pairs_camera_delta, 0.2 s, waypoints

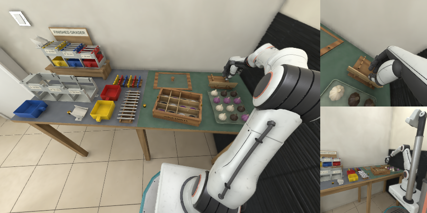R 468 -212 829, 0 52 85, 8 -85 52, 8, tips 21 52 176, 34 81 178, 9 81 178, -14 57 94, -30 56 84. Base. Camera 614, 0 -64 -77

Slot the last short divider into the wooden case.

position x=+1 y=+6 z=+10 rotation rx=+0.5 ry=+1.0 rz=+0.0 grip=+1 thumb thumb_x=+0 thumb_y=+0 thumb_z=+0 middle middle_x=+0 middle_y=+0 middle_z=+0 ring ring_x=+0 ring_y=+0 ring_z=+0 little little_x=+0 little_y=+0 little_z=+0
